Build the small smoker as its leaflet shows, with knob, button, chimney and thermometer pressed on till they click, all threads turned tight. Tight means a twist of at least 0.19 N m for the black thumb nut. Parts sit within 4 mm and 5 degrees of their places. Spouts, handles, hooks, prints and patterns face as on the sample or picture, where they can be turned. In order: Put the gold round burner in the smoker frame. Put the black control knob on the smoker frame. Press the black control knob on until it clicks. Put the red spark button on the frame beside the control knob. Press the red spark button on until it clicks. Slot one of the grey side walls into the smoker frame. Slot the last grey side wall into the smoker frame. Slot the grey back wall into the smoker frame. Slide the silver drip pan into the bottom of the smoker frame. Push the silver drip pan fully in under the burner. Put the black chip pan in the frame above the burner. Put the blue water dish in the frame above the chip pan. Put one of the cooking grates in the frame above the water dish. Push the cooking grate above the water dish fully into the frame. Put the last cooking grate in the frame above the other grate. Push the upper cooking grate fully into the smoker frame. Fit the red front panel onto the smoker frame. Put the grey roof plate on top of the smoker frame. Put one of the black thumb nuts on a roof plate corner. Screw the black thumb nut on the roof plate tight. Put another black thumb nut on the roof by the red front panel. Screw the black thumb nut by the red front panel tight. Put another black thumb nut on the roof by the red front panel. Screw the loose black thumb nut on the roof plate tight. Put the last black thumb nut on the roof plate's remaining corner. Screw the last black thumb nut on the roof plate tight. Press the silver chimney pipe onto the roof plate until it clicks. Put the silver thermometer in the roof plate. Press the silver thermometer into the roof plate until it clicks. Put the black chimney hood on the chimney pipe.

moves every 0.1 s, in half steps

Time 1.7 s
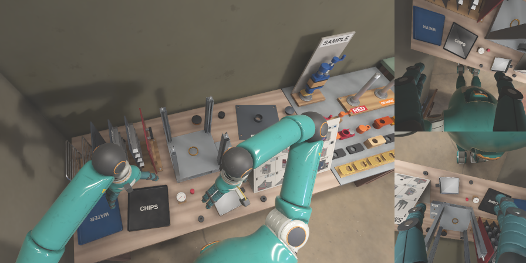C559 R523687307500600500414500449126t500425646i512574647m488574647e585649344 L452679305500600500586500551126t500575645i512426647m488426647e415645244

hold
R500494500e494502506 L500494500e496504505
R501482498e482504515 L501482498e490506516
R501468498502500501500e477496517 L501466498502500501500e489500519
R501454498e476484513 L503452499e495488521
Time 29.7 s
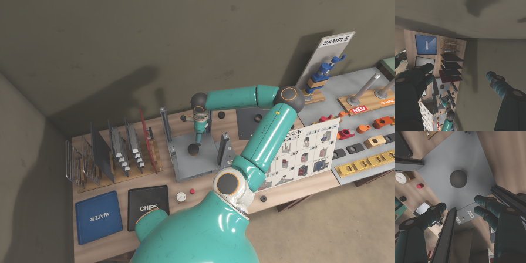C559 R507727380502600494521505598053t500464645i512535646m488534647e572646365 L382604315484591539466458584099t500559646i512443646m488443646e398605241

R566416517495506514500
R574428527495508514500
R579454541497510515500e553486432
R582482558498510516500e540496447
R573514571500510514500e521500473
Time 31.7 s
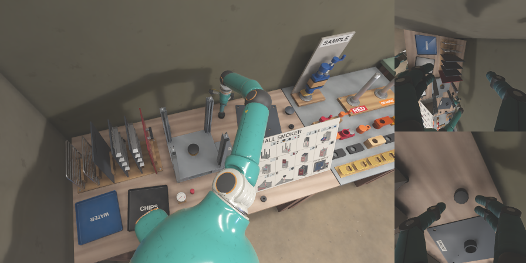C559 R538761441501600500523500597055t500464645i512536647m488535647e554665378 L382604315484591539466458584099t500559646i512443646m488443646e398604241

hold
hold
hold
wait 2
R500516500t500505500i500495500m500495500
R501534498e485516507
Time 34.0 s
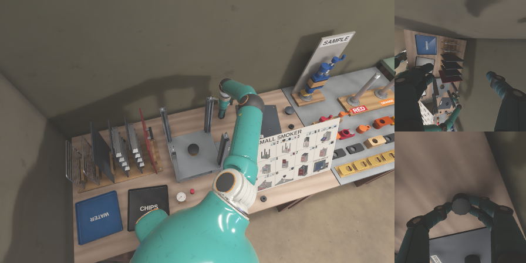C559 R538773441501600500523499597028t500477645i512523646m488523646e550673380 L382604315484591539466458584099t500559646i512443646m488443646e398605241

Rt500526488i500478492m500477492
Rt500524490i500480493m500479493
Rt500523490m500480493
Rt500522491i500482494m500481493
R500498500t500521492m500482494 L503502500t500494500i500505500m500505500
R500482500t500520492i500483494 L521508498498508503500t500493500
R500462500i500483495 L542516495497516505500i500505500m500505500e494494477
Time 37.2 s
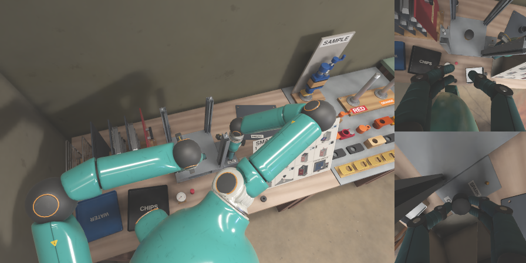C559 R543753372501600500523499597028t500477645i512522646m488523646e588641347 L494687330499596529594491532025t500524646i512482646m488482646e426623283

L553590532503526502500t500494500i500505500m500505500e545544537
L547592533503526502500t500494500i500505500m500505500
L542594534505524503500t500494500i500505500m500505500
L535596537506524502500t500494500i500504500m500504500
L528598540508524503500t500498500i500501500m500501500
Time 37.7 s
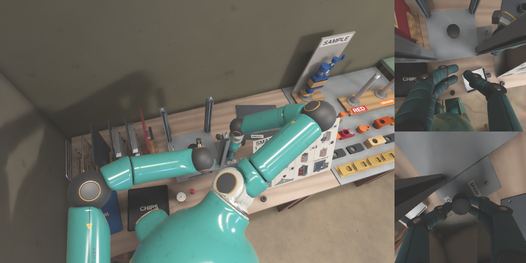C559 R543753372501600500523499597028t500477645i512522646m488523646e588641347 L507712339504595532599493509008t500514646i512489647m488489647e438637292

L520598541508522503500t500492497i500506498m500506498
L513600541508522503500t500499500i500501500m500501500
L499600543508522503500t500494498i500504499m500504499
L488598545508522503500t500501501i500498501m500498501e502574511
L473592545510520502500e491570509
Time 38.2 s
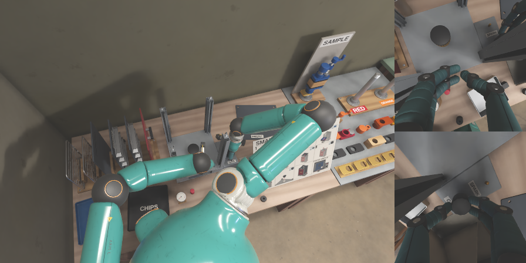C559 R543753372501600500523499597028t500477645i512522646m488523646e588641347 L508741352509592537599497486001t500509645i512491646m488491646e443656297

L467582540510518502500i500498501m500498501
L469562530508514503500
L476540520503510502500
L485520511
L494506505502502501500
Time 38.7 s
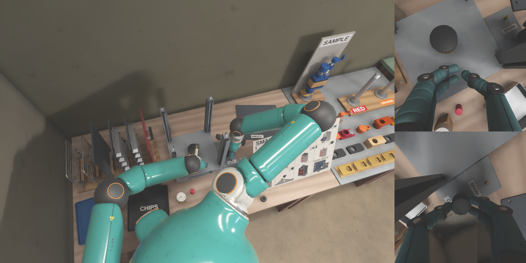C559 R543753372501600500523499597028t500477645i512522646m488523646e588641347 L502753358511591540597499476003t500511645i512490647m488490647e440666297

L497502500
hold
hold
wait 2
R501508498 L500510500
R501516498 L500518500
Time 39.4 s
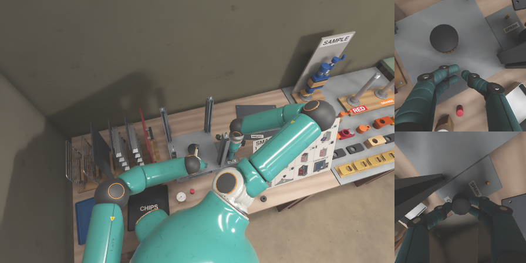C559 R543755371501600500523500597028t500477645i512522646m488523646e588641348 L502755358510591541597500476003t500511645i512490647m488490647e441666297

R501518498 L501520498
R500514500 L500514500
R500510500 L500510500
R500508500 L500508500
R500506500
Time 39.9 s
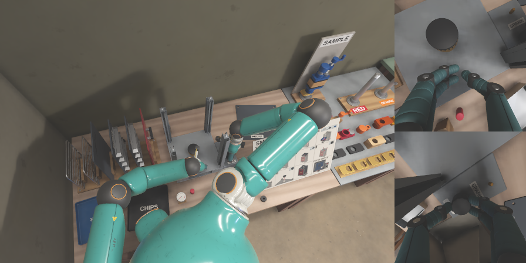C559 R543758371501600500523499597028t500477645i512522646m488523646e586642350 L502758358510591541597500476003t500511645i512490647m488490647e441669297

L500504500
hold
R500500500
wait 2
R500502500
R500504500t500512496i500490497m500489496
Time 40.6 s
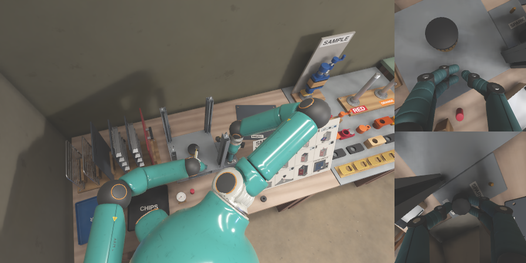C559 R543758371501600500523499597028t500477645i512522646m488522646e586642351 L502759358510591541597500476003t500511645i512490647m488490647e441669297

Rt500504499i500497499m500496499
Rt500499500i500501500m500501500
Rt500498500i500502500m500502500
Rt500497500i500503500m500503500
Rt500496500i500504500m500504500
hold
Rm500503500
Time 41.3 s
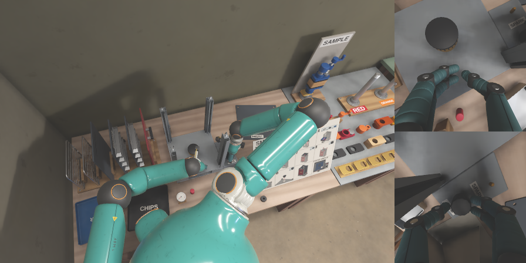C559 R543759371501600500523499597039t500472645i512527646m488528646e586642351 L502759358511591541597500476003t500511645i512490647m488490647e441669297

R500498500t500499500
R500490500t500499500i500501500
R500480500
R500474500
R500476500
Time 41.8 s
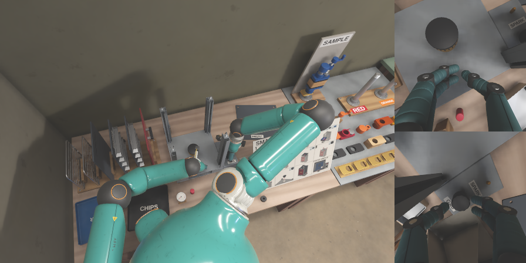C559 R543754371501600500523499597041t500471645i512528646m488529646e587641348 L502759358510591541597500476003t500511645i512490647m488490647e441669297

R498486499
Rt500499500
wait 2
Rt500508500i500492500m500492500
Rt500511500i500489500m500488500
Rt500511500i500489500m500488500
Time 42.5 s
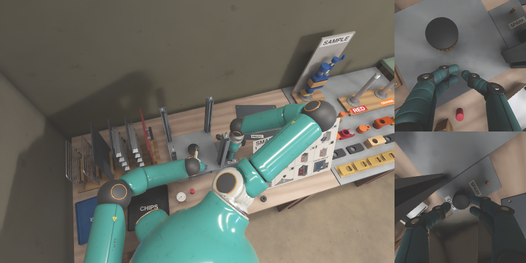C559 R543753371501600500523499597030t500476645i512523646m488523647e588640347 L502759358510591541597500476003t500511645i512490647m488490647e441669297

Rt500508500i500492500m500492500
Rt500508497i500494498m500494498
Rt500502500i500498500m500497500
Rt500504499i500496499m500496499
Rt500516493i500487495m500487495
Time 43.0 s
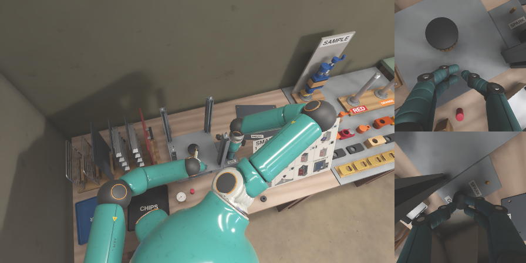C559 R543753371501600500523499597011t500485644i512514646m488514646e588640347 L502759358510591541597500476003t500511645i512490647m488490647e441669297

Rt500500501i500500501m500499500
Rt500509497i500493498m500492498
Rt500493504i500504503m500505503
Rt500504499i500496499m500497499
R500502500t500493503i500504502m500505502
R500508500
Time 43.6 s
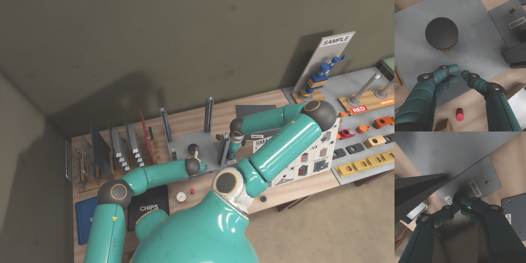C559 R543753371501600500523499597000t500492643i512508645m488508645e588640347 L502759358510591541597500476003t500511645i512490647m488490647e441669297

R502514501m500504502
R502514501t500498501
R500516500
R500522500i500502501
R500526500t500499501m500502501
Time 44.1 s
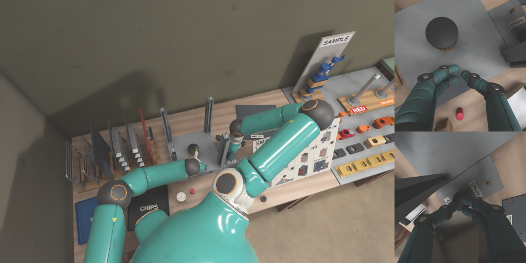C559 R543755371501600501523499597006t500487645i512511645m488511645e587641349 L502758358511591541597500476003t500511645i512490647m488490647e442669297

R502530501
R502532501t500503500i500498500m500498500
Rt500508497i500494498m500494498
R500534503t500513494i500489496m500489496
Rt500516493i500488495m500488495
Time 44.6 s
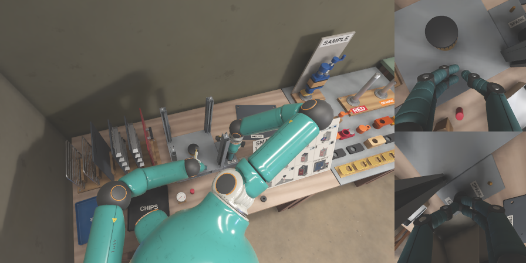C559 R543756371501600500523499597000t500491642i512507643m488507643e587641349 L502759357511591541597499476003t500511645i512490647m488490647e442670297

Rt500515493i500489496m500489496 L501500506500500500500
Rt500509497i500493499m500493499
Rt500507498i500494500m500495500
R501524498i500495500
Rt500505499i500496500m500496500 L500500503
R501528498t500503500i500498501m500498501
R501530498t500501500i500499501m500500501
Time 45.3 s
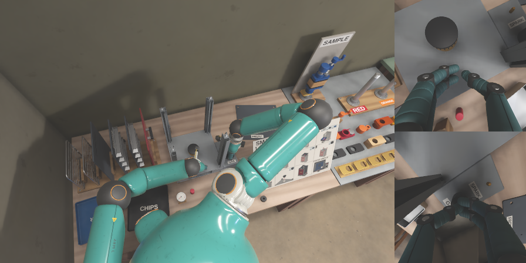C559 R543756372501600501523499597000t500497640i512503641m488503641e587641350 L502759358511591541597499476003t500511645i512490647m488490647e441669297

R501534498t500500501i500500502m500500502
Rt500499502i500501502m500501502
R500502503500500500500t500502501i500499502m500499502
hold
R501506506t500504499i500498500m500498500
L500500500
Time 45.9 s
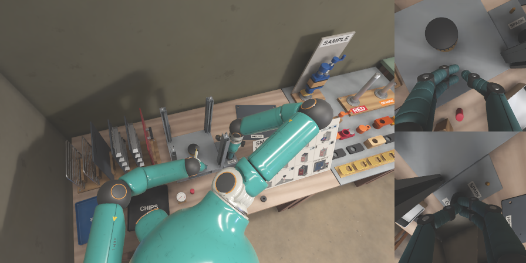C559 R543756372501600501523498597000t500496641i512503643m488504643e587641349 L502758358511591541597499476003t500511645i512490647m488490647e441669297

hold
R500506500
R500494500t500501500i500500501m500500501 L502488501
R502476501t500495502i500505502m500505502 L501470498
R509450511t500482504i500517503m500516503 L502452490
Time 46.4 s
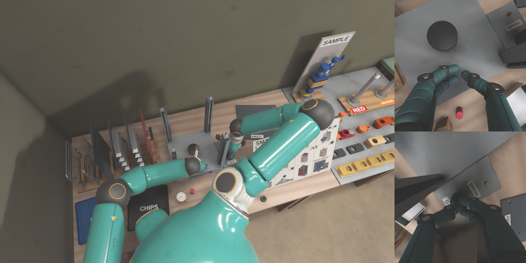C559 R543754372501600501523498597000t500495642i512505644m488505644e588640347 L502755358511591541597500476003t500511645i512490647m488490647e441667297

R521432522t500477504i500521503m500521503 L508444474
R537428538 L507434459
R548432551i500509500e525490451 L506424446
R555434558t500497500m500504500e520498461 L499418443
R556432559 L491416443
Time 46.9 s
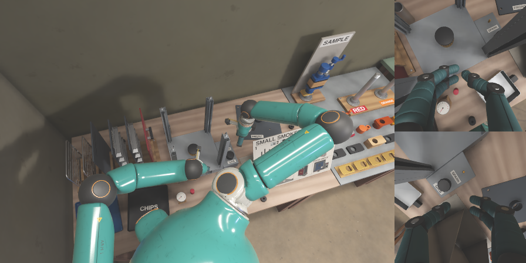C559 R553735383501600501524498597036t500473646i512526647m488526647e594636334 L503737347511590541597500476003t500511645i512490647m488490647e435651295

R556434559 L485416445
R555434561 L481416447
R555434561 L478416448
R556434559 L475416448
R556434559e498508513 L474416450
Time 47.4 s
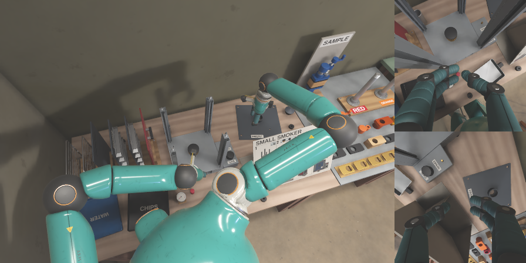C559 R568717399501600501524499597037t500473646i512526646m488526647e595636332 L498714332511590541597500476003t500511645i512490647m488490647e424634288

R556434559 L473416452
R555436558 L471416450e462444454
R551440556 L468418451e461448451
R541450546 L468416451e459452447
R529466532 L468416451e463456445
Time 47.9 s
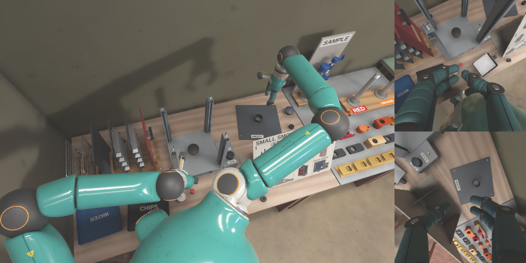C559 R582700413501600500524499597037t500473646i512526646m488526647e592638339 L490691319511590541597500476003t500511645i512490647m488490647e413620275

R516480516 L469414454e463462445
R507492507 L469416454e465470446
L468416455e464472443
L468414458
L468416463
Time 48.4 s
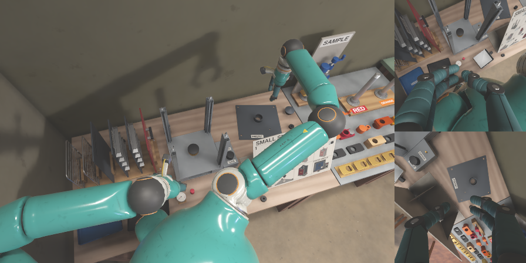C559 R584698416502600501524499597037t500473646i512526646m488526647e591638341 L482670307511590541597500476003t500511645i512490647m488490647e403611260

L469416468
L474434477
L483454486
L490476493
L496490499
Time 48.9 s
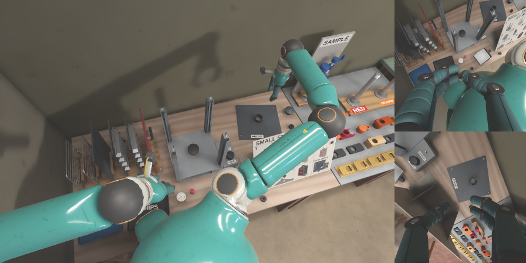C559 R584698416502600501524499597037t500473646i512526646m488526647e591638341 L475652301511591541597500475003t500511645i512490647m488490647e399609251

hold
L500500500
hold
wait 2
B499500498
B497499489
